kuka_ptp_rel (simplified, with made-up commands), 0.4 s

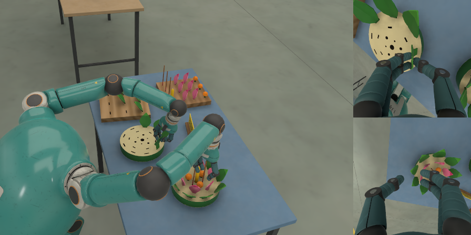R joints 15 132 21 91 129 -91 -71, 458 -401 1027, 0 -1 -100, 0 100 -1, 34, tips 0 -26 146, 12 25 147, -12 25 147. L joints 132 17 -90 56 -75 104 -7, 529 -39 875, -9 33 -94, 30 -89 -34, 0, tips 0 9 145, 12 -7 147, -12 -8 146. Torso joints 352. Base. Camera -216 -983 2024, 50 57 -65, 79 -61 8

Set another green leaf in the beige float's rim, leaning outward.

R: GRIP(33.5)
L: PTP_REL {A1 -0.45, A2 -2.06, A3 -0.29, A4 -2.90, A5 -0.43, A6 -0.28, A7 -0.97}
